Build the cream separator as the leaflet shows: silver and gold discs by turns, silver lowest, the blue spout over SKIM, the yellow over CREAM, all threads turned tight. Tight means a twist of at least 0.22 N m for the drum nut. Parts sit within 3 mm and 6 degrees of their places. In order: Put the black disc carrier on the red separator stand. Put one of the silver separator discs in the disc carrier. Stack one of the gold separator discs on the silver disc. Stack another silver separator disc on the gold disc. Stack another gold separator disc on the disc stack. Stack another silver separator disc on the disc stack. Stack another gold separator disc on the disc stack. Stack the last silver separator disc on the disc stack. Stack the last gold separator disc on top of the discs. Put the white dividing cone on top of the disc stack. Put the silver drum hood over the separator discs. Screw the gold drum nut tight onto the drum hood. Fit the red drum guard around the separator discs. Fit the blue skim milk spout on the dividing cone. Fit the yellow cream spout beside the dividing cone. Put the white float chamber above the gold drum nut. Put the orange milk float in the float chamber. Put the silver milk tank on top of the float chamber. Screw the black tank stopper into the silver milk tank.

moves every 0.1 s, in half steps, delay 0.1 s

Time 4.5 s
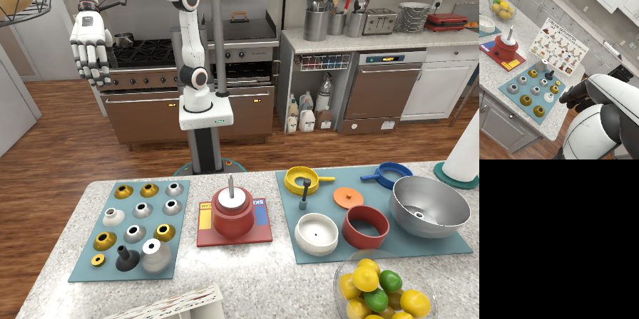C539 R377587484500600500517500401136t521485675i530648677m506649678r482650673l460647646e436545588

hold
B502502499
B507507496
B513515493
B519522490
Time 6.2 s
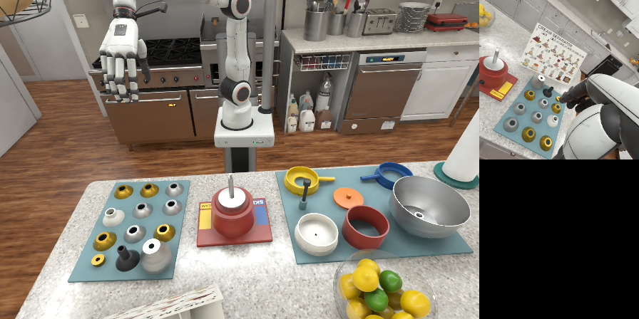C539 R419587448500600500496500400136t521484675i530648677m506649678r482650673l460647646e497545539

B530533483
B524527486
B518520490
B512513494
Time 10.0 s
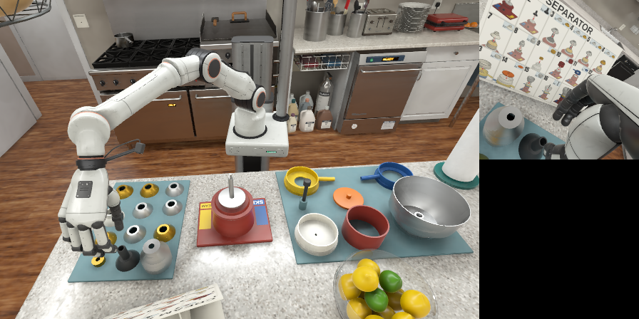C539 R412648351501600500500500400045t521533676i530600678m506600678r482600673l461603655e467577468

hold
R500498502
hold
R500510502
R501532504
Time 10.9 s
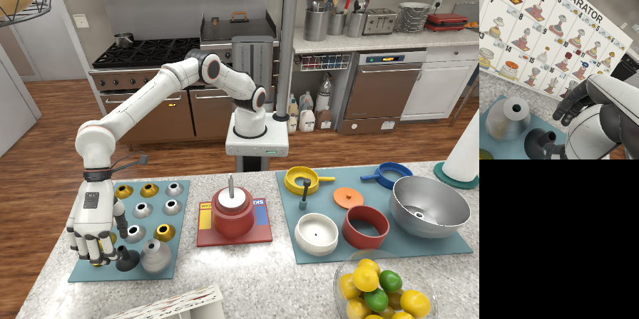C539 R411660351501600500500500400045t521533676i530600678m506600678r482600673l461603655e466578467

R502532502
R502514502
hold
hold
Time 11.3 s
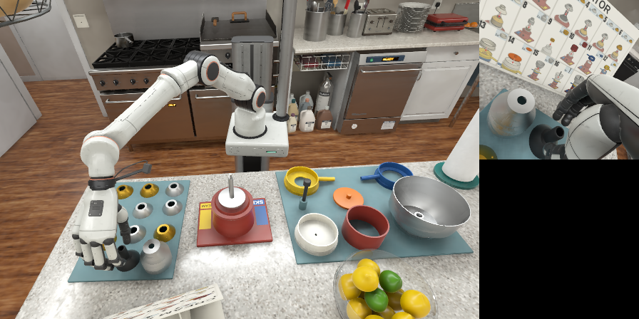C539 R411666351500600500500500400045t521533676i530600678m506600678r482600673l461603655e466579467

hold
Rt500505500i500494500m500495500r500494500l500494500
Rt500511500i500489500m500489500r500489500l500489500
Rt500511500i500488500m500488500r500488500l500488500
Rt500510500i500488500m500488500r500489500l500489500
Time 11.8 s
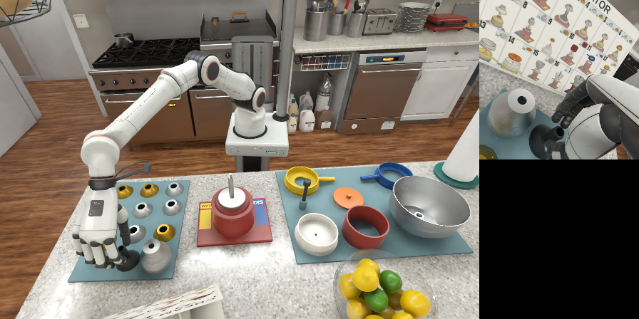C539 R412666351500600500500500400025t522543676i530589678m506590678r482590673l460593655e466579467

Rt500508500i500494500m500495500r500495500l501495500
Rt500503500i500496500m500496500r500496500l501496500
Rt500502499i500497499m500499499r500495500l500494500
Rt501509496i500493497m500497498l500495500
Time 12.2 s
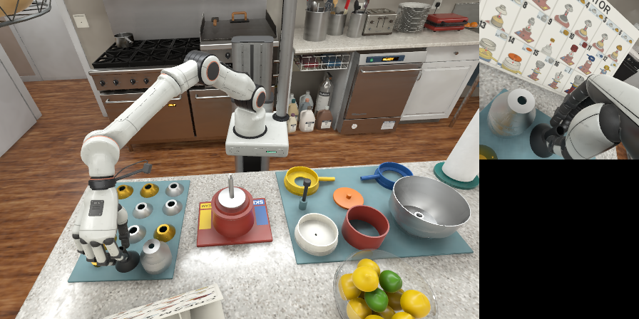C539 R412666351500600500500500400016t522546677i530584679m506584678r482582673l461585655e466579467

Rt501516495i500491497m500496498
Rt501517495i499491497
R500490502t501510497i499493498r500499500l500499500
R502480502
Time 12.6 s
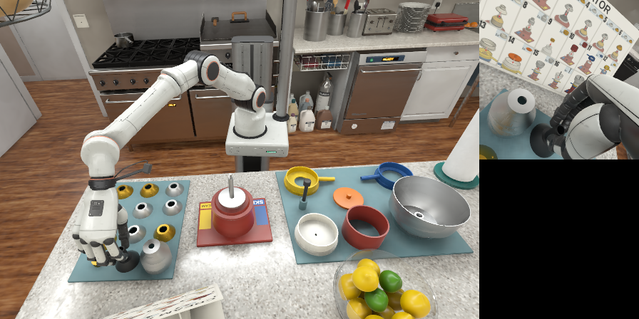C539 R412666351500600500500500400014t522549676i530583678m506584678r482579673l461582655e466579467

R502466502
R502452502500498500500
R503430504t501511497
R505406505500496500500t501513496i500491497m500496498
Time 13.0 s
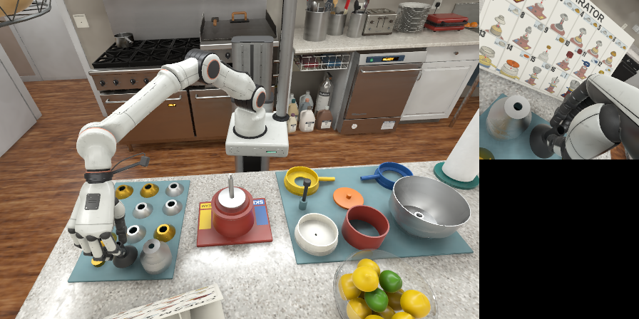C539 R412658351500600500501500400014t522548676i530583678m505584678r482579673l461581655e466578467

R509388507500494500500t501514496i500490497m500495498
R513382506500494500500t501515496
R518378509500494500500t501516495i499489496m501494498r500499500
R524378512502492500500l500499500
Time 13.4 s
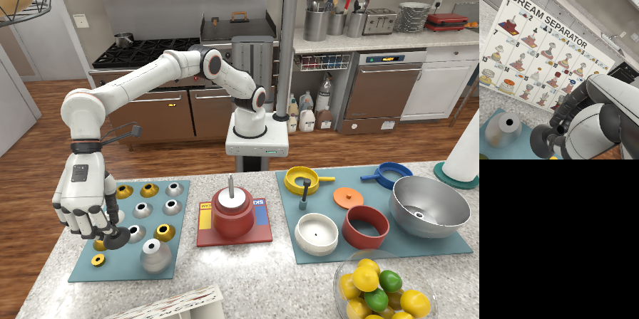C539 R413633352500600499504499400013t522549676i531583678m505584678r482579673l461581655e468575469

R533382517502490500500
R542386520502490500500
R555392526502488500500
R568400532502484498500
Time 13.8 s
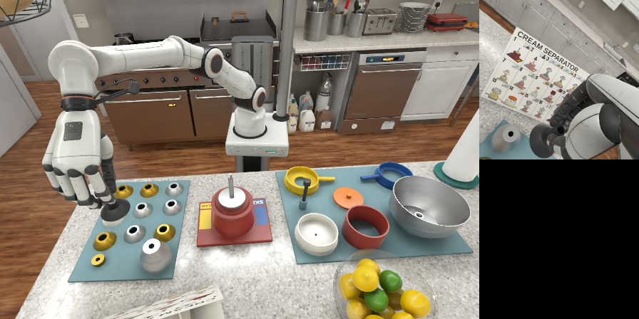C539 R421608355499600499511499401013t522549676i530583678m506584678r482578673l461580655e469575469

R581416540502482498500
R592434546502478500500
R603456549502476500500
R611478551502476498500
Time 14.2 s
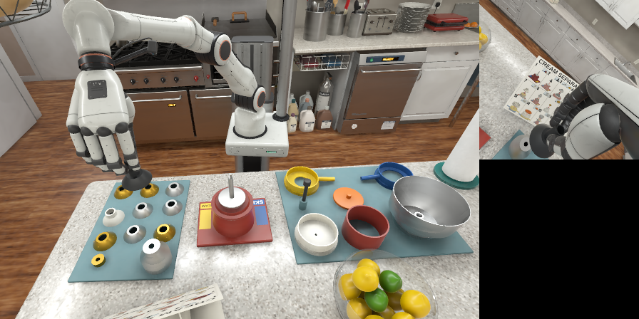C539 R441591365499600499528499404013t522549676i530583678m506584678r482578673l461580655e479562478

R614500553502476498500
R612516553502476498500
R607530550502478498500
R603542549502478498500
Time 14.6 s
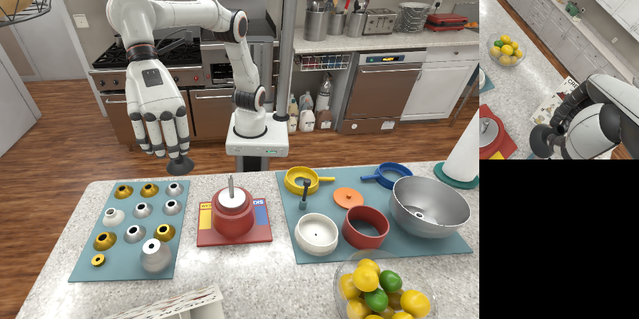C539 R463592375500600499542499409013t522549676i530583678m506584678r482578673l461580655e489553491

R601550549502476498500
R594554546502476498500
R577548539502478498500
R555538528502480498500
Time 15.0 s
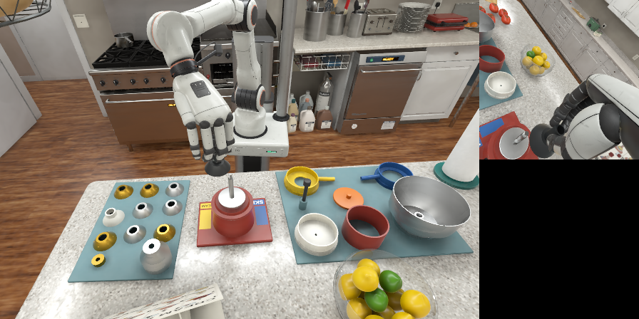C539 R486605385500600499559500419013t522549676i530583678m506584678r482578673l461580655e500547506

R533524517502486498500
R513512508
hold
hold
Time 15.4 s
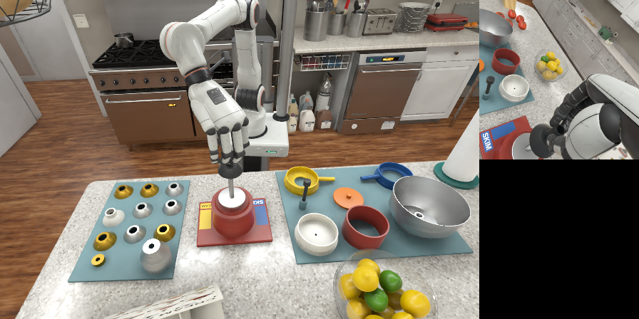C539 R490608388500600500564500423013t522549676i530583678m506584678r482578673l461580655e501547507

hold
R500498502
R500500502
R499510504496498499500
R495520505491500497500
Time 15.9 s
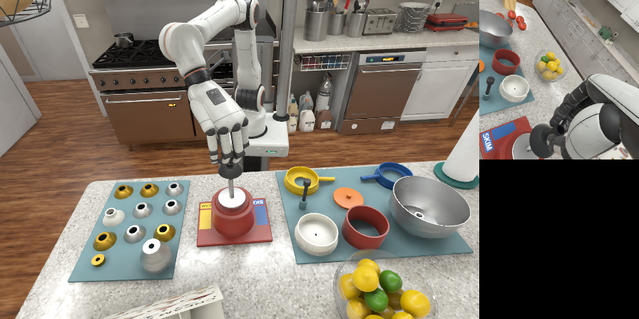C539 R490608387501600500564500423013t522549676i530583678m506584678r482578673l461580655e501547506

R495522505
R499524504498500498500
R502534502
R500544500
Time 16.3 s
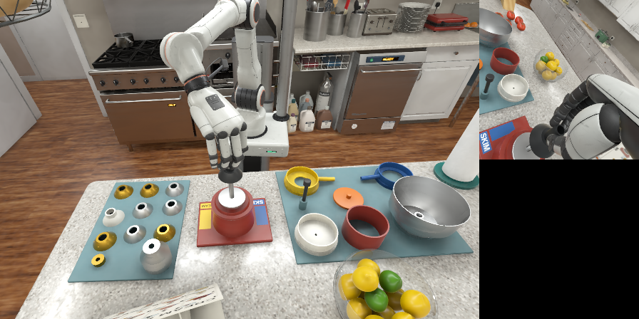C539 R490613388502600496564496423013t522549676i530583678m506584678r482578673l461580655e501546508

R500552502
R498556502
R498556502
R500554502
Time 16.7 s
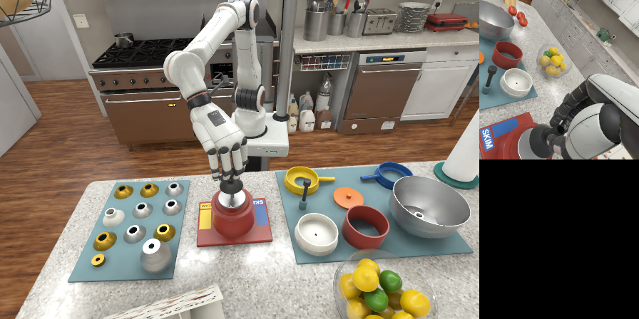C539 R490625388503600497564496423013t522549676i530583678m506584678r482578673l461580655e500547507

R500542502
R500530502
R498514502
hold
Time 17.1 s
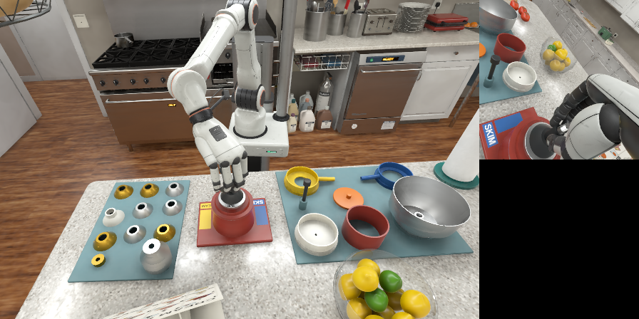C539 R490636388502600496564496423013t522549676i530583678m506584678r482578673l461580655e500547505

hold
hold
Rt501515496m500493497
hold
hold
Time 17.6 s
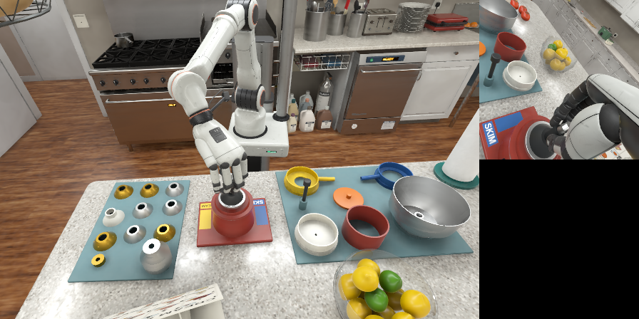C539 R490636388502600496564496423013t522549676i530583678m506583678r482578673l461580655e500547505

R498498502
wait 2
R498500502t501511497i499492498m501495498
R498502502t500504499i500497499m500498499
Rt500499500i500501500m500501500r500501500l500501500
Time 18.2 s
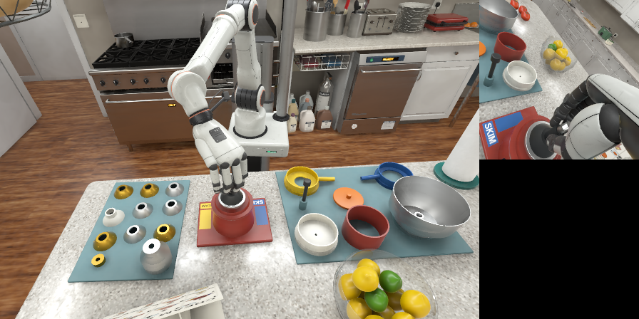C539 R489636388502600496564496423013t522548676i530583678m506583678r482578673l461580655e500547505

R500502502t500499500m500501500r500502500l500502500
Rt500498500i500501500m500502500r500503500l500503500
R500496502t500498500i500502500m500502500r500503500l500503500
R500482502t500494500i500507500m500507500r500507500l500507500
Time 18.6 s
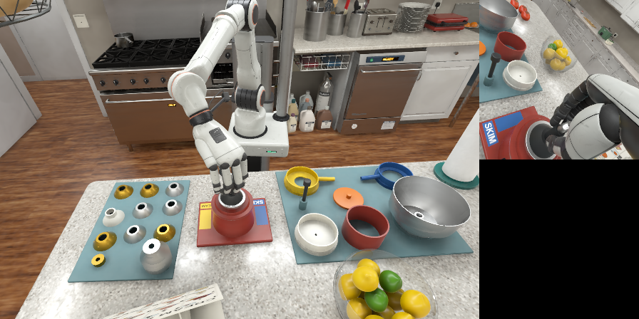C539 R489636388502600496564496423017t522546676i530585678m505585678r482580673l461582655e500547505

R500464502t500489500i500512500m500511500r501510499l499515500
R499444504t500489500i500512500m500512500r500516500l500516500
R499432504l501512500
R500436502i499503500r499509500l501506500
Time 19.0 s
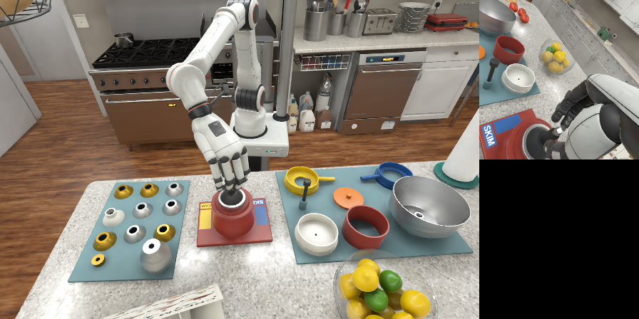C539 R489629388502600496564496423039t522536676i530596678m505597678r483592672l460597655e500547507

R500450502
R500472502
hold
hold
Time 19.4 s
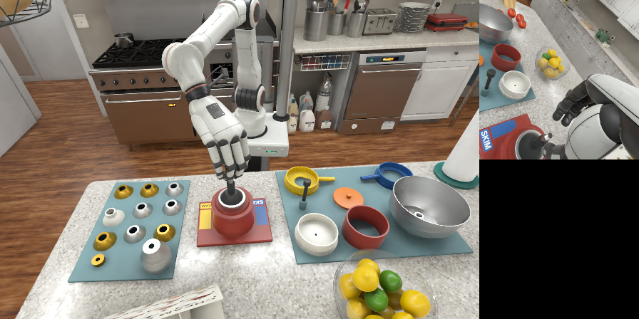C539 R489618388502600496564495423045t522533676i530599678m505600678r482601672l461603655e501546508

hold
hold
Rt499495502i499508502m500494497r500498500
Rt499480503i497523503m501476481r501484493l501493498
Rt500467502i495538500m502463454r503460464l506470485
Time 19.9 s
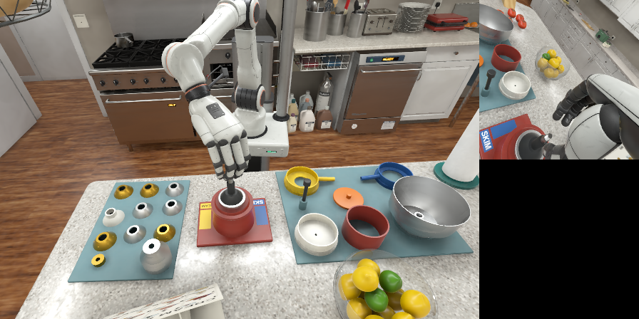C539 R489618388502600496564496423047t521532677i529602679m505598677r482600672l461603655e501547508

Rt501465498i494536496m503474447r503462442l510452456
Rt500472496i495523495m502491459r503480439l507464443
Rm501497480r501496462l502488456
Rm500498490r500500485l499502477
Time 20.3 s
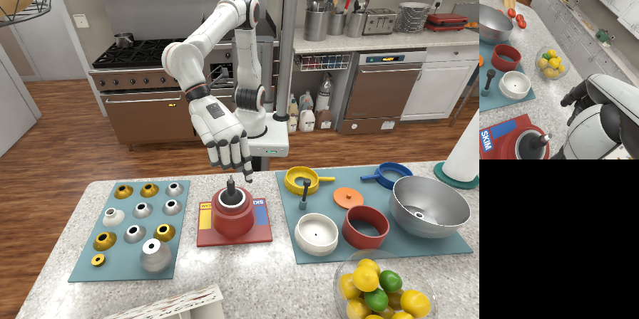C539 R489618388502600496564496423092t521491677i522646677m508562618r486556611l470554610e501546508

Rm500500493r500501496l500503492
Rr500501498l501501496
Rl501500498
Rl500500498
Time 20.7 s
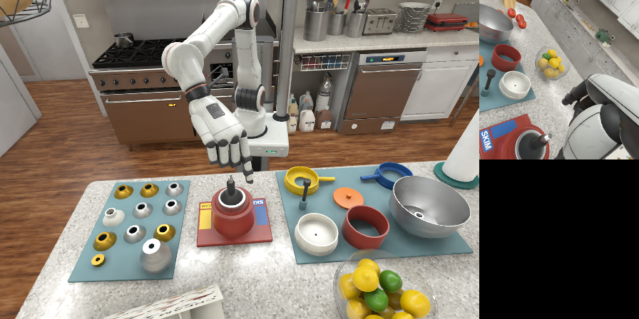C539 R489618388502600496564496423099t521484675i521648676m509562606r486557594l470556586e501547508

R488498504502498498500t501510502i500489502
R465500508507494495500t501516502i500484502
R435510514511492492500t500515501i500485501
R412524518515492490500t500510500i500489500
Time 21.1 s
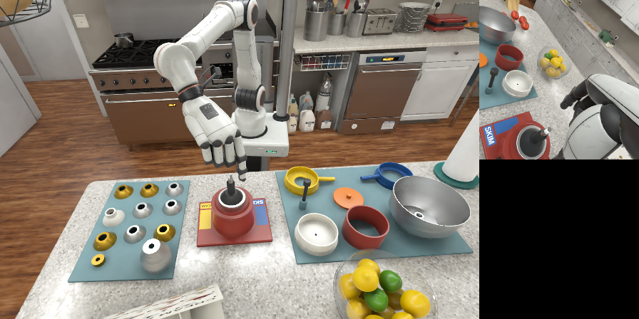C539 R485619389505600500566497425079t522498677i521634678m509562606r486557594l469556585e499547506

R398538522515492490500t500509500i500490500
R394550523515492490500t500511500i500489500
R396558524515492492500t500510500i500489500
R402566523515494492500t500509499i500489495
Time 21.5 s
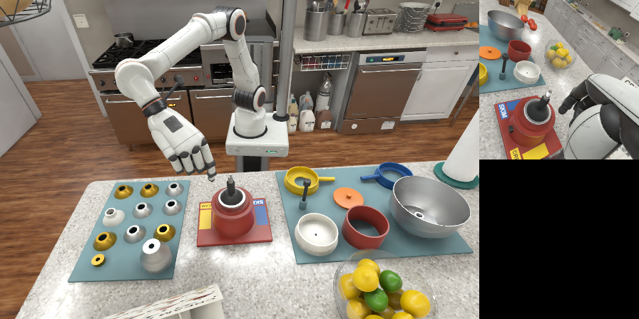C539 R463628394512599510570498429059t522511677i522620678m509562606r486557594l469556585e488552494

R408574520513494494500t500508499
R416580519513494494500t500508494i500496494
R426588518513494494500t500503498
R438598516512494496500t500501498
